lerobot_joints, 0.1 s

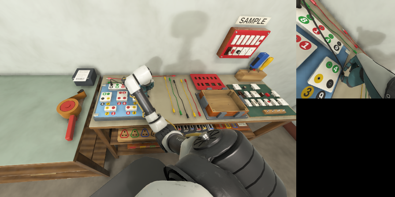R joints 25 13 104 -12 -106 27, 475 -369 39, -23 -6 -97, 77 -62 -14, 6, tips 15 32 124, 16 62 125, 6 44 74, -10 40 66, -21 39 60. Torso joints 284. Base. Head -38 46. Camera 95 -53 578, 48 -42 -77, -61 -79 5
{"j1.pos": 25.2, "j2.pos": 13.0, "j3.pos": 104.0, "j4.pos": -12.3, "j5.pos": -105.5, "j6.pos": 26.5, "grip.pos": 6, "thumb_x.pos": 14.8, "thumb_y.pos": 32.1, "thumb_z.pos": 124.3, "index_x.pos": 15.8, "index_y.pos": 62.0, "index_z.pos": 125.0, "middle_x.pos": 6.1, "middle_y.pos": 43.7, "middle_z.pos": 74.2, "ring_x.pos": -9.5, "ring_y.pos": 40.1, "ring_z.pos": 65.6, "little_x.pos": -21.5, "little_y.pos": 38.7, "little_z.pos": 59.8, "t1.pos": 284.1, "forward.pos": 0.0, "left.pos": 0.0, "turn_left.pos": 0.0, "pan.pos": -37.9, "tilt.pos": 46.2}

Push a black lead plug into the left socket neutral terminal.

{"j1.pos": 25.3, "j2.pos": 12.7, "j3.pos": 103.5, "j4.pos": -12.7, "j5.pos": -105.2, "j6.pos": 26.5, "grip.pos": 6, "thumb_x.pos": 15.1, "thumb_y.pos": 31.6, "thumb_z.pos": 124.4, "index_x.pos": 16.0, "index_y.pos": 62.4, "index_z.pos": 124.6, "middle_x.pos": 6.0, "middle_y.pos": 43.7, "middle_z.pos": 74.3, "ring_x.pos": -9.6, "ring_y.pos": 40.4, "ring_z.pos": 65.3, "little_x.pos": -21.1, "little_y.pos": 38.7, "little_z.pos": 59.2, "t1.pos": 284.1, "forward.pos": 0.0, "left.pos": 0.0, "turn_left.pos": 0.0, "pan.pos": -37.9, "tilt.pos": 46.2}
